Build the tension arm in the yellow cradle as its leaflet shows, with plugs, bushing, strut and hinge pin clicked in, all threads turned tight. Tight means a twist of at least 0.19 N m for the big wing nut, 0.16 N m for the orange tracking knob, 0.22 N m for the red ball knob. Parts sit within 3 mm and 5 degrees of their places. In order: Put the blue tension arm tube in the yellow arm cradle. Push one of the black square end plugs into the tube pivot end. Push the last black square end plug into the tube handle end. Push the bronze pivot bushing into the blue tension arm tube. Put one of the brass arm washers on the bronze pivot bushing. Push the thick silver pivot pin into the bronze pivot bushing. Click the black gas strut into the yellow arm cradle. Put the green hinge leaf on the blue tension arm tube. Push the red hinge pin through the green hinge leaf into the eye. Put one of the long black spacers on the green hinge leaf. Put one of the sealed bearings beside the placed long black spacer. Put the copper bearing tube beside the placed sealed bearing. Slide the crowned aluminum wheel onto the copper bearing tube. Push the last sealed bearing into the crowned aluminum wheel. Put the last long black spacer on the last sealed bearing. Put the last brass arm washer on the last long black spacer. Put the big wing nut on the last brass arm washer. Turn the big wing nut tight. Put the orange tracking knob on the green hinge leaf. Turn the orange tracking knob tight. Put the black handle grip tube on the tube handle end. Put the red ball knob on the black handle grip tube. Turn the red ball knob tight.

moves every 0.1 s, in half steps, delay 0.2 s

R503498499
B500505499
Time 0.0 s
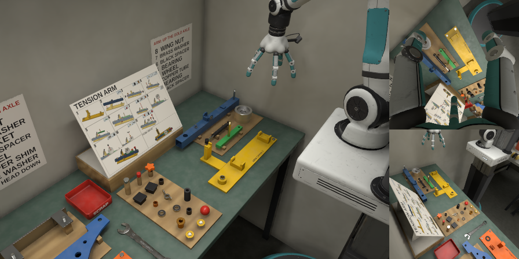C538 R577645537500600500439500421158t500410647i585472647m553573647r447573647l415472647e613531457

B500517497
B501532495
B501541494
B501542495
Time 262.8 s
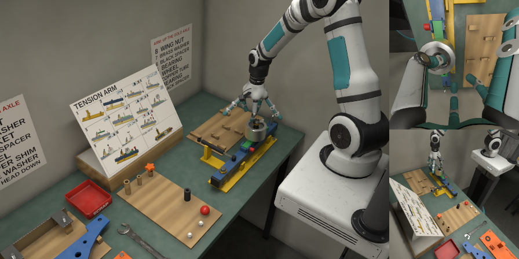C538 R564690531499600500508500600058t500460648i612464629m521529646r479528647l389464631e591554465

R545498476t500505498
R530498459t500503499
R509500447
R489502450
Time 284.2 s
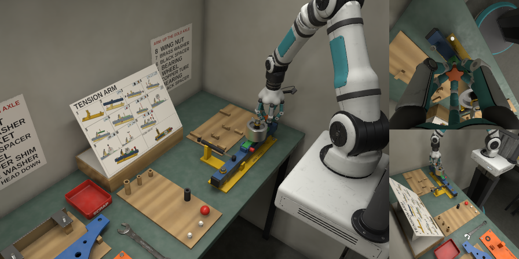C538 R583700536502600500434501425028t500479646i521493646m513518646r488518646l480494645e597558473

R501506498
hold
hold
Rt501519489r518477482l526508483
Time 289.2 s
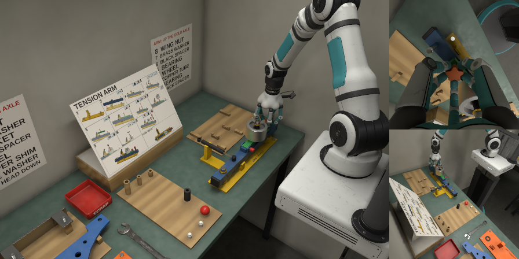C538 R582705536501600501434501425032t500476646i524493647m514520647r486519646l478493646e596561476

Rt500498500m502502500r498502500
Ri501500500m501501500l499500500
Rt500499501l499500501
Rr500501501
Rm500500501l499500501
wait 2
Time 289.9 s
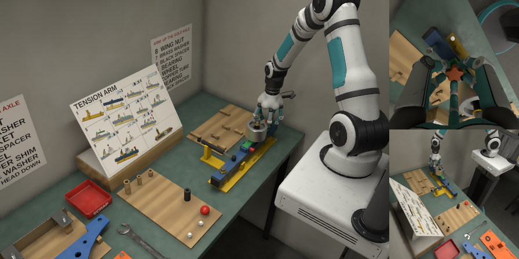C538 R582705536501600501434501425039t500473646i526492646m516522647r484522647l474492646e596561476

hold
R502496496
R502488496
R501478498
R501476498
R501482498
R501490498
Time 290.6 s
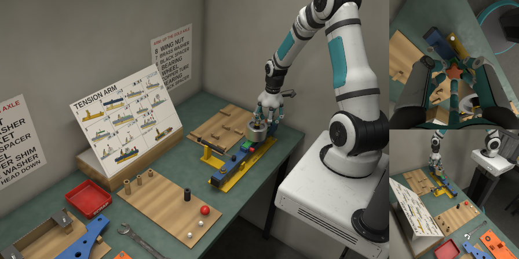C538 R582703536501600501434501425039t500473646i526492646m516522647r484522647l474492646e597560475

hold
hold
R504498500497500503500t500501500m498498499r501498499l501500500
R504498500492500508500t500505500i496501500m496495499r503495499l505501500
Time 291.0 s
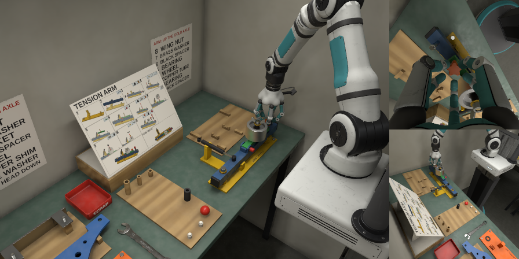C538 R582701536501600501434501425039t500473646i526492646m516522647r484522647l474492646e597558473

R504500500492500508500t500508500i493502501m497496500r503496500l508503500
R503498499493494506500t500505500i491503500m497496500r503496500l505502500
R503498499498468506500t500505500i495501500m497496500r503496500l505502500
R503498499502440505500i496501500m497496500r503496500l504501500
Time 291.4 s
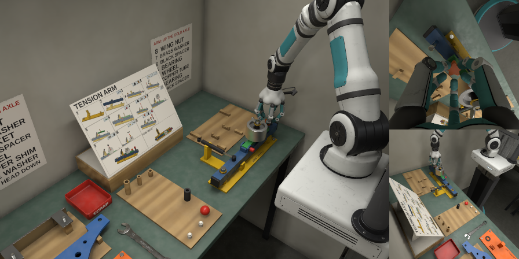C538 R583701536497600497434495425030t500477647i523493647m513519646r486519646l478493647e598559475

R501498498503426503500t500504498i494502497m497495497r503496497l506502497
R501500498503430503500t500512494i483506491m490486491r510486491l517505491
R499508497503456503500t500501500i498501500m499499500r501499500l501500500
R502514496502492501500t500504498i494502497m496494497r504494497l507502497
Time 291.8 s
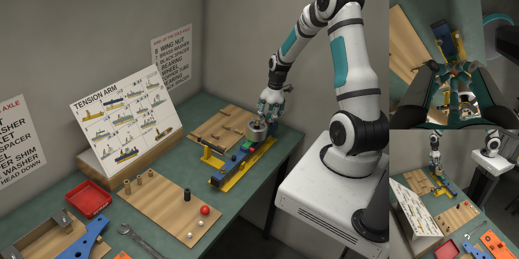C538 R583701536496600494468493405020t500483646i516495646m510514646r489515646l484495646e599560475

R502510496499540497500t500495502i507498503m504505503r497504503l494498503
R502508494495580496500t500494504
R502506494493598495500t500493505r497504503l494498503
R502508494493604495500t500493505i506498504m502503503l495498503
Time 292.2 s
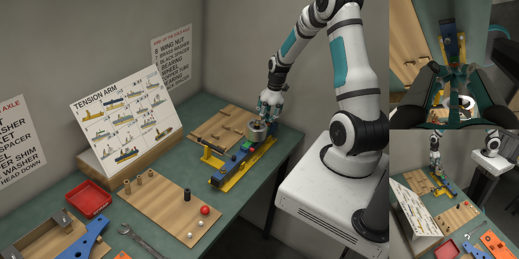C538 R583702536495600496474494404009t500488643i510497644m507510644r493510644l489497644e598560476

R502508494493606495500t500492505i505498503m501501502l495498503
R502510494493606495500t500491505i505498503m500500501
R502510494493606495500t500490504i505499502l495499502
R502510494493606495500i505499502m500501500l494499503
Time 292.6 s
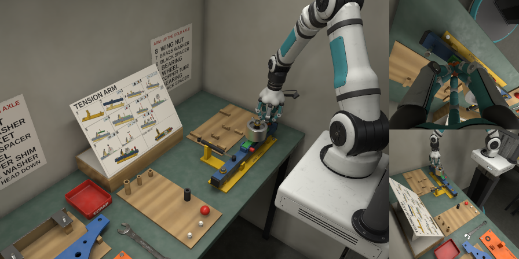C538 R583702536496600496415494448015t500487645i514495646m510514647r490514646l486495645e598560476

R502510494493606495500t500489504i505499502
R502510494493606495500l493499503
R502510494493606497500t500490504
R503510493493606497500l493499503
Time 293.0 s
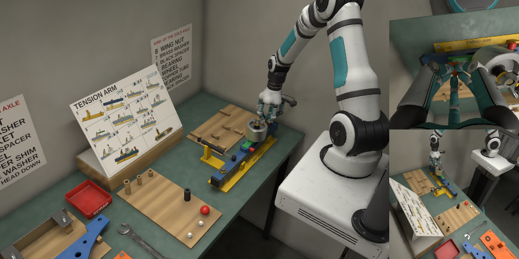C538 R583702536496600496403497525017t500484646i517494647m510514647r490513646l486495646e598560476

R503510493493606495500i502500501
R503510493493606495500i501501500r499502501l493499503
R502510494493604495500t500493503i500501500l493499503
R501510492493604495500t500494503i499501500
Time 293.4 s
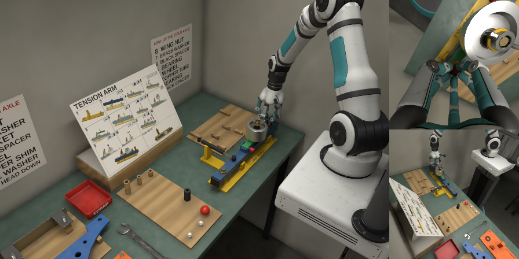C538 R583702536496600495450502587019t500481647i519494648m510514647r490513646l485495646e598560476

R501510492493606495500t500503499i498501499r499502502l493498503
R503510493493606495500t500507497i497500499
R503510493493606495500t500507497i498500499r498501502l494497503
R501510492493606495500l495497503
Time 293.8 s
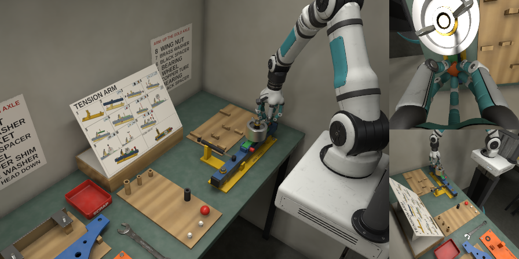C538 R583702536496600495526506596023t500476650i519495648m510513646r491514646l483496646e598560476

R501510492493606495500r497501502
R501510492493606495500
R500510494494606498500m499502501r496501502l497497502
R499510493494606498500
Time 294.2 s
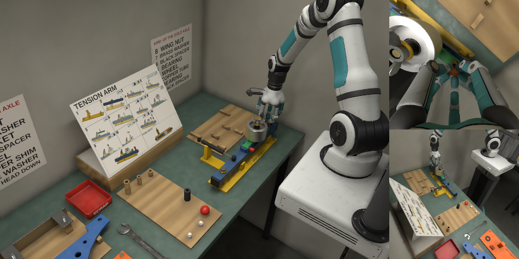C538 R583702536496600495587506548018t500482647i517495647m511513646r491514646l481496647e598560476

R499510493493606495500m499503501l499496501
R499510493493604495500
R499510493493604495500m500503501r496500501l500497500
R498510495495604496500l500497500
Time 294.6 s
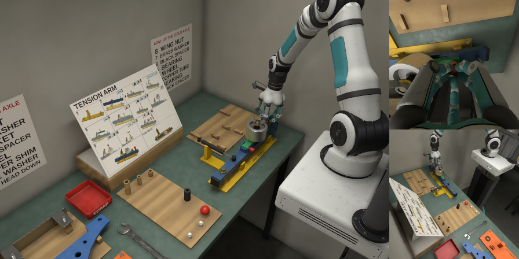C538 R583702536496600495596503471018t500483647i517495647m510513646r491515647l481495648e598560476

R498510495495600496500l501497500
R497502497496568498500i499500500
R499494497498524499500l501498500
R501492498502472501500i498500499r500500499l501501499
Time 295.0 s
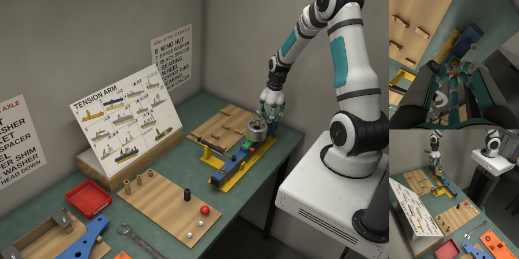C538 R583702536496600495549498413019t500483646i517495647m511514646r489514647l481494647e598560476

R501494498503428503500m500500501r502500499l502502499
R502496496504406506500m500499500l501502499
R501498498504400506500m500498499r502500500
R501498498504398506500
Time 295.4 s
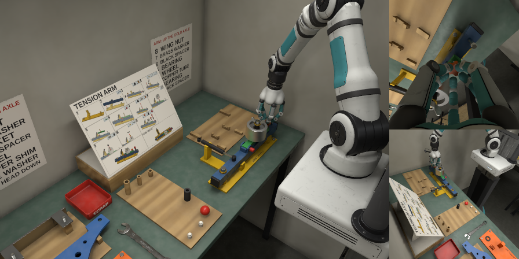C538 R583701536496600495562498422020t500483646i516494647m510516647r488514647l483493647e598560475

R501498498506396507500l500501500
R503498499506396507500
R503498499505396504500
R501498498505398504500
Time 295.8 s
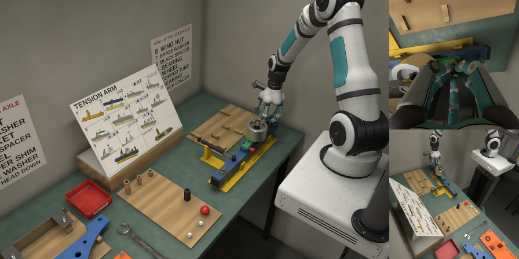C538 R583701536495600495599504489019t500483646i516494646m510514646r490514647l483494646e599560475

R501498498504398506500
R502498496504396506500
R502500496504396506500
R501498498506398507500
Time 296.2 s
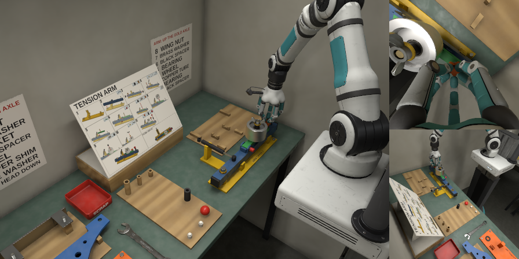C538 R583701536496600494578507563018t500483647i516494646m510514646r490514647l483495647e599560475

R501498498506398507500
R501498498505396504500
R501498498505396504500
R501498498504398506500
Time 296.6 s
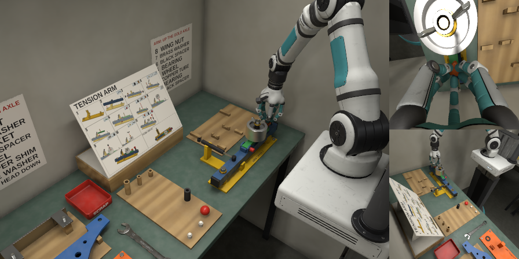C538 R583701536495600495510506599018t500483647i516494646m510514646r490514647l483495647e599560475

R503500499504398506500
R503500499504396506500
R501498498507396505500
R501498498507398505500
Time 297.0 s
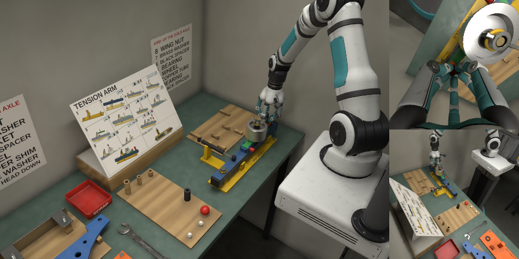C538 R583701536495600494436501577018t500483647i516494646m510514646r490514647l483495647e599560476

R502498496504398506500
R502498496504396506500
R501498498507396505500
R501498498507396505500
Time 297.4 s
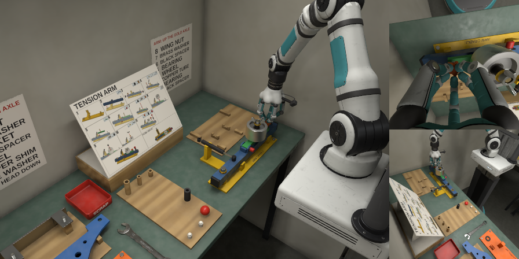C538 R583701536495600494400496508018t500483647i516494646m510514646r490514647l483495647e599560475

R501498498504398506500
R503498499504398506500
R503498499505398504500
R502498496505400504500
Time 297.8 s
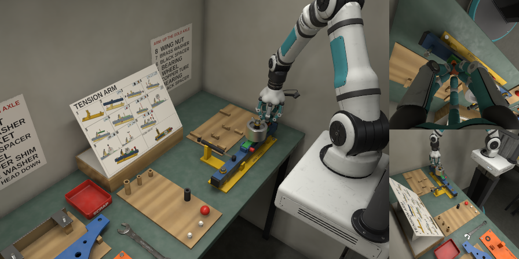C538 R583701536495600494425493435018t500483647i516494646m510514646r490514647l483495647e599560475

R502498496505428504500
R501498498503468503500
hold
hold
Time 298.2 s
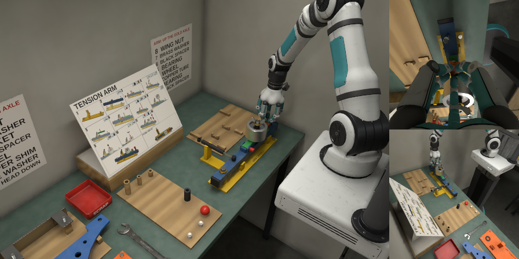C538 R583701536496600495484494401018t500483647i516494646m510514646r490514647l483495647e599560475

R501500498
R502508496
R502516496498508499500
R502512496497542497500
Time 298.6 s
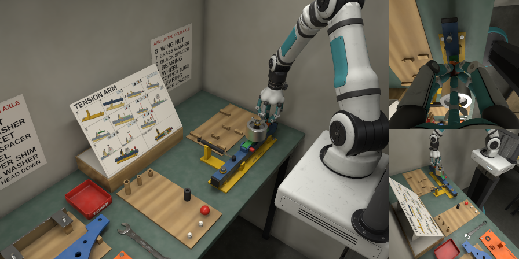C538 R583701536495600495487494401018t500483647i516494646m510514646r490514647l483495647e599560475

R500512494495580496500i501499501
R500512494493598495500
R500512494493604495500t500497502
R501512492493604495500l500498501
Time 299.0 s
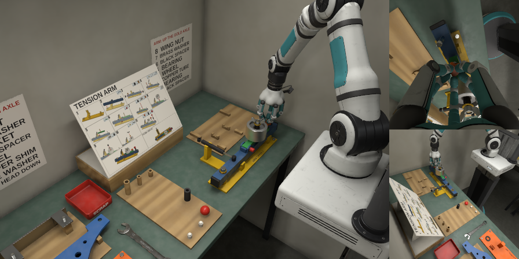C538 R583702536496600496449494414017t500484645i516495646m510514646r490514647l484496646e598560476

R501510492493604497500i501500501
R501512492493604497500t500496502
R501512492493606495500i501500501
R501512492493606495500
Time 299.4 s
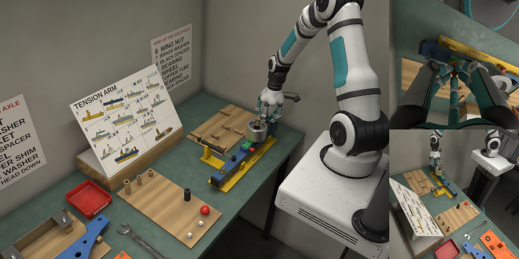C538 R583702536495600496403495476018t500484646i516494647m510514646r490514647l484496646e598560476

R501512492493604497500t500497502l499498501
R501512492493604497500t500497502i501501500
R499512493493604497500
R499510493493604497500i500501500l498498502
